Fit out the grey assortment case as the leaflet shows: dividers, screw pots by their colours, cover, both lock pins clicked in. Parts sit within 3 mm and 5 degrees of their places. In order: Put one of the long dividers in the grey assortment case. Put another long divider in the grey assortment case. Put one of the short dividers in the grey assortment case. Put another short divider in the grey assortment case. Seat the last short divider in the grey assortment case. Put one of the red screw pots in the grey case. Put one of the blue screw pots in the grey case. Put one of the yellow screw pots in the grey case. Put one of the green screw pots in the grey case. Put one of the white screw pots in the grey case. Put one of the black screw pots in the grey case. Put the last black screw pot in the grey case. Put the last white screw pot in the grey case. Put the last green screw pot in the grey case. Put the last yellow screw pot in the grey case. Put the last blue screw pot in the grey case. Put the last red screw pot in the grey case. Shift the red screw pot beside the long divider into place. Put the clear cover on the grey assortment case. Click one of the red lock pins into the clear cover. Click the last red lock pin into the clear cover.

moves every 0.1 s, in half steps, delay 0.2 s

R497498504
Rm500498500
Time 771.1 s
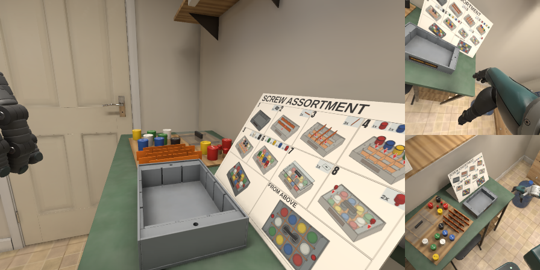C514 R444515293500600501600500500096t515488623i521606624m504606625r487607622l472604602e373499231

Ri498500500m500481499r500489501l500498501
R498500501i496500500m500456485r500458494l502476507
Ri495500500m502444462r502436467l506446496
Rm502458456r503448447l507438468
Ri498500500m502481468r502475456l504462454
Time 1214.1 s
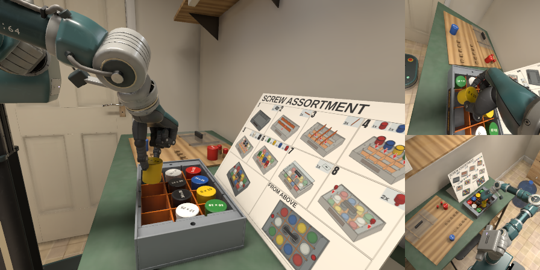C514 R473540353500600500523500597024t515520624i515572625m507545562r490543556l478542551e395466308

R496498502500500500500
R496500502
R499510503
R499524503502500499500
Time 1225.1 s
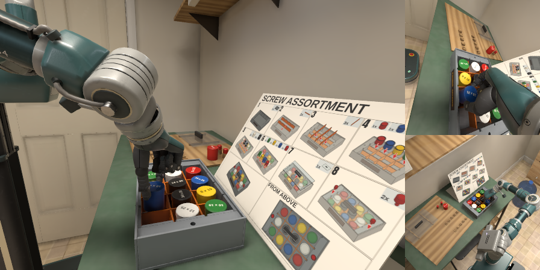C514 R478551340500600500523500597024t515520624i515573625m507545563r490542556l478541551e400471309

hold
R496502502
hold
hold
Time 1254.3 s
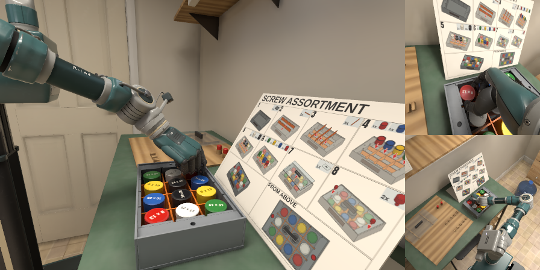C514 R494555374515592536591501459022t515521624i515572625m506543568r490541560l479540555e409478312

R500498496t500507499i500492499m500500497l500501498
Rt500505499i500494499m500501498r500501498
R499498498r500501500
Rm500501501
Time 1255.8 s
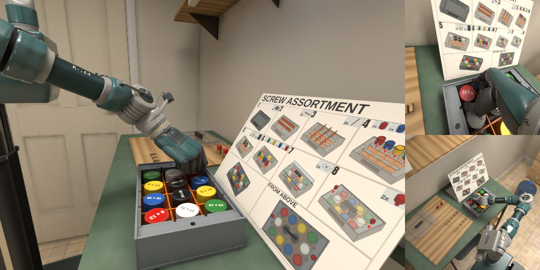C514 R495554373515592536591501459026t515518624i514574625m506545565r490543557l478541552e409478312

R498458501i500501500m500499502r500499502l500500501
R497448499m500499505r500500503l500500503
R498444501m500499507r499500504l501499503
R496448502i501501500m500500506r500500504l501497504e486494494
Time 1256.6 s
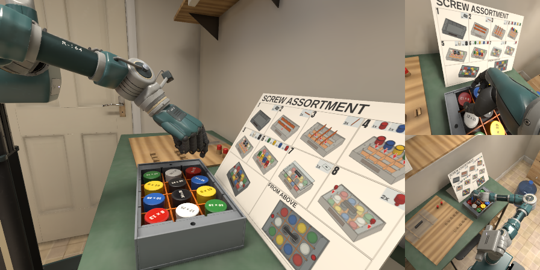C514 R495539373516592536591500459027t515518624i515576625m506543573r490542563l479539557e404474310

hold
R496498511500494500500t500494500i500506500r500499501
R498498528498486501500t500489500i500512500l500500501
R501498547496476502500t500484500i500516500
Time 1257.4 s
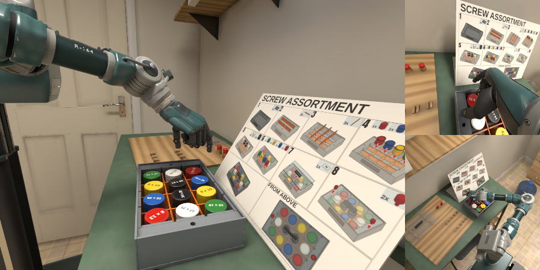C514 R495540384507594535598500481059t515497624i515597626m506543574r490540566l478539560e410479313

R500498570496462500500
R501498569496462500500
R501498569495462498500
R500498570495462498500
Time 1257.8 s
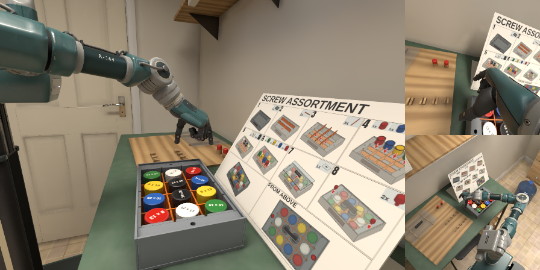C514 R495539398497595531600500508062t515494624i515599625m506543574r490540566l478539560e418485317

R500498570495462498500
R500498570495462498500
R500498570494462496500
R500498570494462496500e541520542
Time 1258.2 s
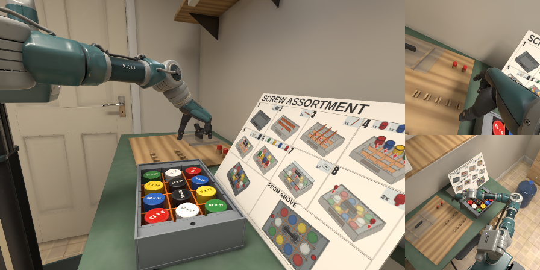C514 R496539412491596526594500534062t515494624i515599625m506543574r490540566l478539560e426491324

R500498570494460496500e543514545
R500498570494462496500
R500498570495462496500
R497498569495462496500
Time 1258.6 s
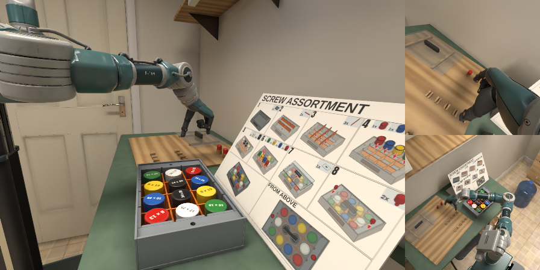C514 R496539426487598518581500559062t515494624i515599625m506543574r490540566l478539560e436495334

R499498568497462495500
R500498570497462495500
R499498568497462495500
R497498569497462495500
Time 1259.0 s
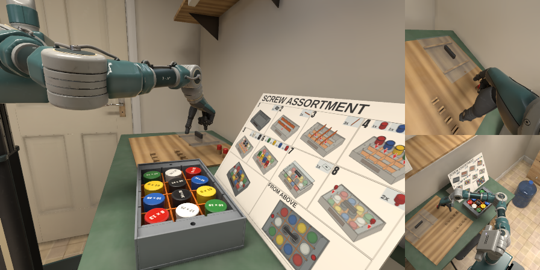C514 R496539440487598511562499578062t515494624i515599625m506543574r490540566l478539560e443499346

R497498569497462495500
R498498571496462493500
R500498570498462492500
R499498568499462494500
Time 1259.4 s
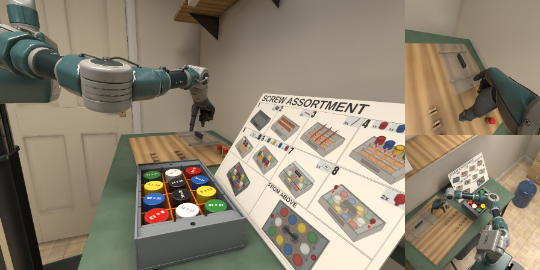C514 R496539454488599505538499592062t515494624i515599625m506543574r490540566l478539560e450501360

R498498566499462494500
R499496568499462494500e518492580
R499496568501462493500
R499498568501462493500
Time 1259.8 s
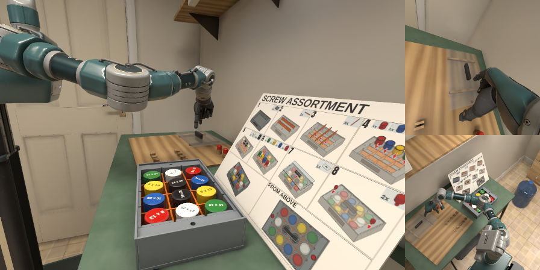C514 R496539468492600502512499599062t515494624i515599625m506543574r490540566l478539560e454501375

R497500569501462493500
R497498569501462493500
R499500568503462492500
R500510565503464492500
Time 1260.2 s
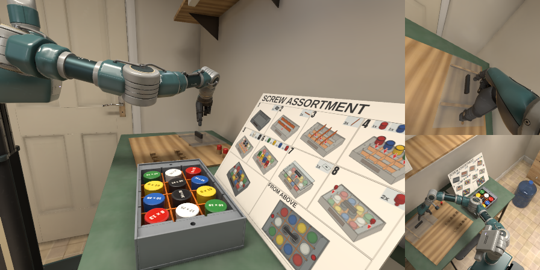C514 R497539482496600501484499599062t515494624i515599625m506543574r490540566l478539560e455499394

R500526563503464492500
R498542548502472495500
R495552525501486497500
R497544504
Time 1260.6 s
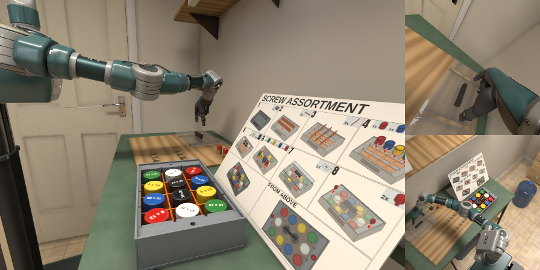C514 R497545495500600502461498592062t515494624i515599625m506543574r490540566l478539560e452497415

R498524496
hold
hold
hold
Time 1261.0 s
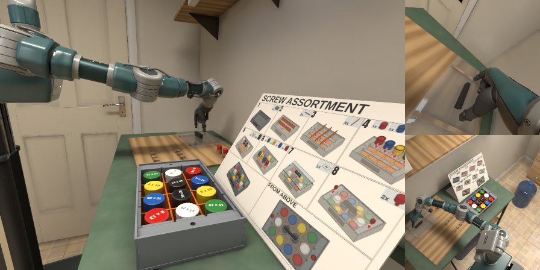C514 R497551495501600502460498592062t515494624i515599625m506543574r490540566l478539560e450499417

hold
R495498498
R492498497
hold
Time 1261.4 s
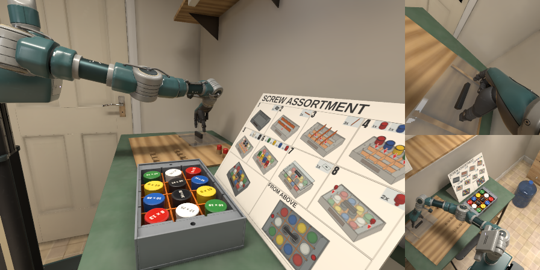C514 R497551495501600502460499592062t515494624i515599625m506543574r490540566l478539560e450499417

hold
hold
R491506500
R488514499
R489524496
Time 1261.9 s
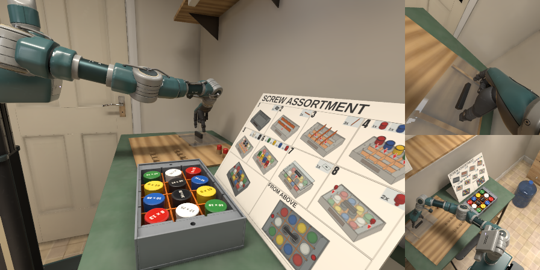C514 R497551495501600502460499592062t515494624i515599625m506543574r490540566l478539560e451500416

R493526499
R496526500
R496520500
R496512500
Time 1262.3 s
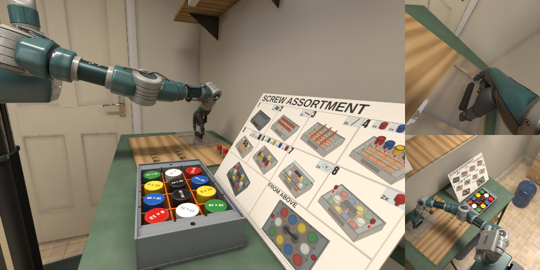C514 R496556495501600502460499592062t515494624i515599625m506543574r490540566l478539560e450503416

hold
hold
hold
Rt500505500i500495500
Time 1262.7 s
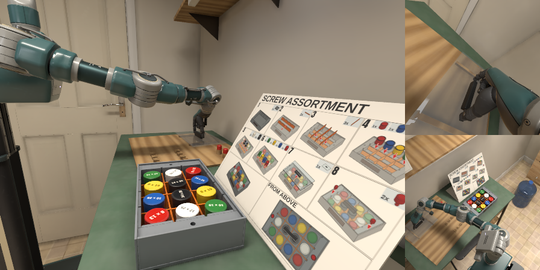C514 R496558495501600502460499592055t515499625i515594626m506543574r490540566l478539560e450503416

hold
Ri500496500
Rt500504500i500496500
Rt500504500i500496500
Rt500504500i500499500
Ri500497500
Rt500510501i500490501m500500497r500500498l500501498
Rt501516501i501482501r500500497l501500497
Rt501517501i501482501m500500497l501501497
R496490500t501518500i501481500m500500497r500500497l501501497
R496476500m500500497r500500497
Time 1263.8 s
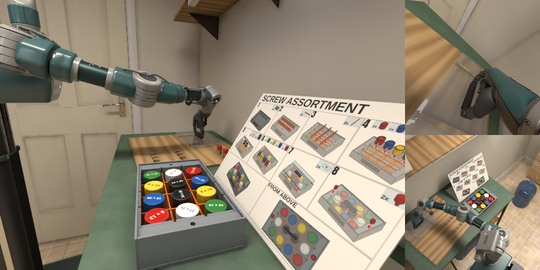C514 R496558495501600502460499592051t515502625i515592626m506543571r490540563l479539557e450503416

R496464500m500500497l500500498
R496460500m500500497r500500497l500500498
R496466500
Rt500519500m500500497r500501497l500501498
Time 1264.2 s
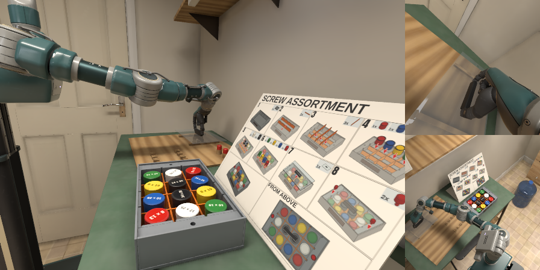C514 R496553495501600502460499592051t516502625i515591626m506543568r490540560l479540554e451502415

hold
Rm500500497l500501498
Rm500501498r499501498
R494484496e504490498
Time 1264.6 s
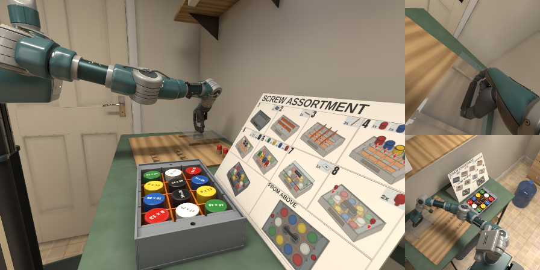C514 R496551495501600502460499592051t515502625i515591626m506543565r490541558l479541552e451501415

R493460490e510480484
R489448465e518484448
R478456430500502500500
R472476400
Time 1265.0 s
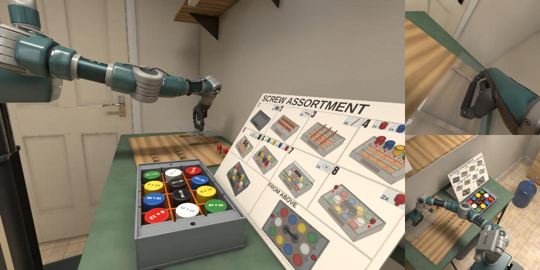C514 R495544492501600502460499591051t515502625i515591626m506544563r490542556l478541551e453499409

R469488390
R467496391499502503500
R468498393
R471498394498502501500
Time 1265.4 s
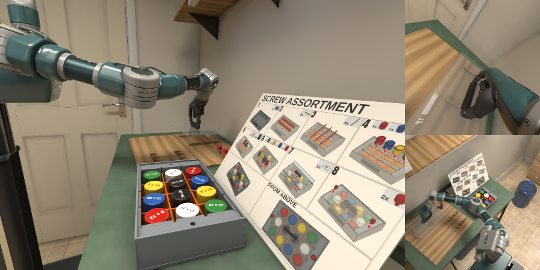C514 R490541471501600502461499592051t515502625i515591626m506544563r490542556l478541551e454503382

R470498392500502500500
R472500391e470494396
R475498389501502502500
R479498392498504501500
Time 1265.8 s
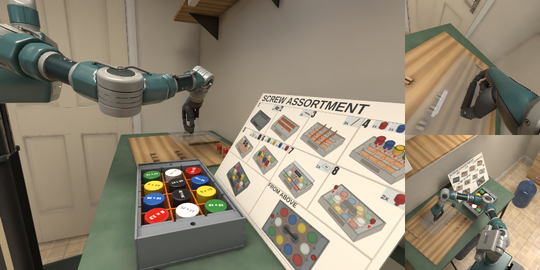C514 R485541448502600502463499593051t515502625i515591626m506544563r490542556l478541551e449503360

R481498393
R485498391
R488498389501502502500
R491498390
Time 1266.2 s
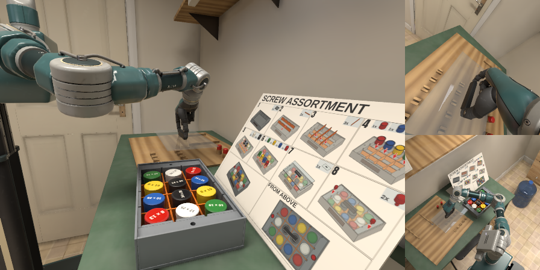C514 R482542425502600502464499593051t515502625i515591626m506544563r490542556l478541551e440500341

R496496390500502500500
R500496390498502501500
R503498391498504501500
R507498391
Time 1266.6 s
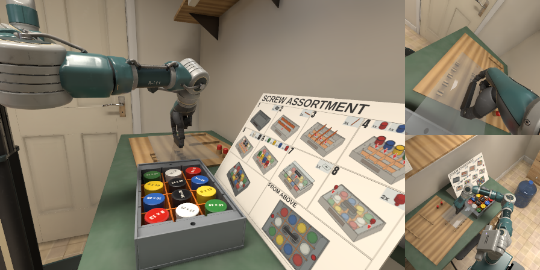C514 R481541402502600502466499594051t515502625i515591626m506544563r490542556l478541551e429495327

R510498392500502500500
R513496393500502500500
R514496392
R514498392499504498500
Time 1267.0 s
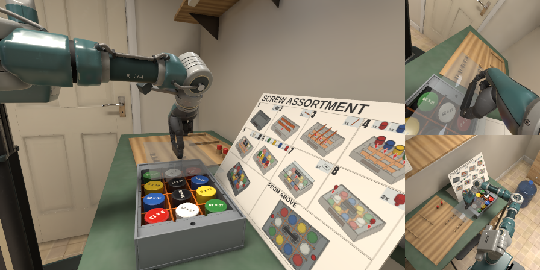C514 R484542379502600502468499595051t515502625i515591626m506544563r490542556l478541551e421489320

R514500392
R512504404
R508510427498502501500
R502512456
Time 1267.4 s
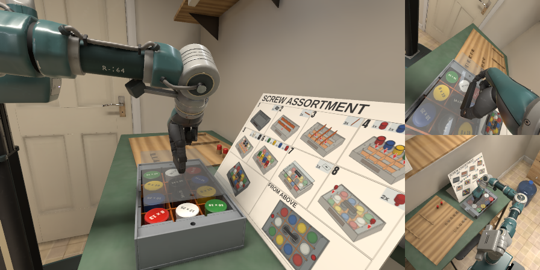C514 R488542357503600502470499595051t515502625i515591626m506544563r490542556l478541551e418486317

R500504482
hold
hold
hold
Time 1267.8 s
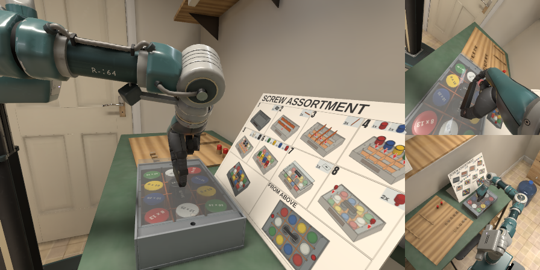C514 R488544351503600502470499595051t515502625i515591626m506544563r490542556l478541551e418486317

hold
hold
R499498503
hold
R497496504
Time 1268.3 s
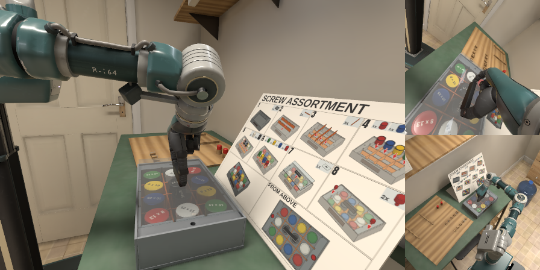C514 R489544351503600501470499595051t515502625i515591626m506544563r490542556l478541551e418486317

hold
R496496502
hold
R499502498501500497500
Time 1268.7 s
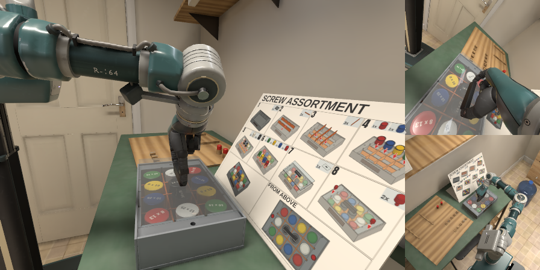C514 R489544351503600501470499595051t515502625i515591626m506544563r490542556l478541551e418486317

R499504494
R497506495
R496504500
R496506502
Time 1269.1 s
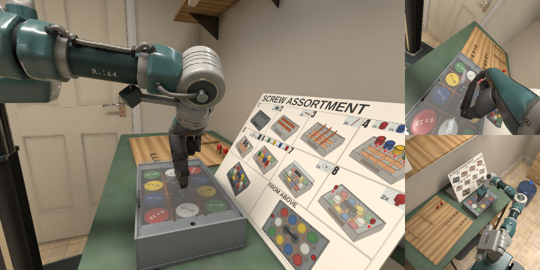C514 R489546350504600502470499596051t515502625i515591626m506544563r490542556l478541551e418487317

R496506502
R496506502
R496504502
R496508502
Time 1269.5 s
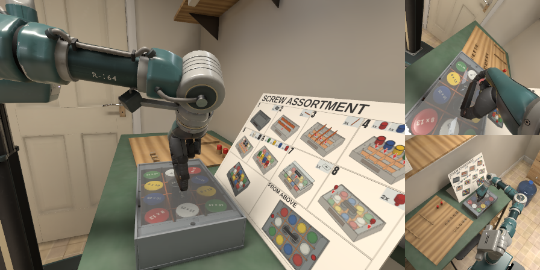C514 R489547351504600502470499596051t515502625i515591626m506544563r490542556l478541551e418487317

R498510501
hold
hold
R498506501
